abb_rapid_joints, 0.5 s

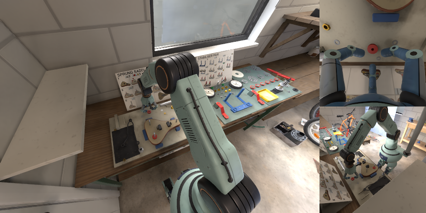R joints -8 42 86 -1 45 -51, 547 75 55, -1 0 -100, 50 87 -1, 42, tips 0 -28 132, 25 14 133, -25 14 133. Torso joints 283. Base. Head -22 51. Camera 43 182 709, 59 -23 -77, -37 -93 0
MoveAbsJ [-7.5,41.9,86.1,-1.4,45.5,-51.5], vmax, fine, tool0;
g_MoveTo 41.6;
Set_thumb [0.0,-28.4,132.2];
Set_index [25.1,14.4,132.6];
Set_middle [-25.3,14.3,132.7];
Set_torso [283.2];
Set_base [0.0,0.0,0.0];
Set_head [-21.6,50.8];

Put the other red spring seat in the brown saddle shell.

MoveAbsJ [-7.6,44.1,86.4,-1.6,42.4,-51.2], vmax, fine, tool0;
g_MoveTo 41.8;
Set_thumb [0.0,-28.6,132.2];
Set_index [25.6,14.2,132.5];
Set_middle [-25.4,14.3,132.7];
Set_head [-21.5,50.8];
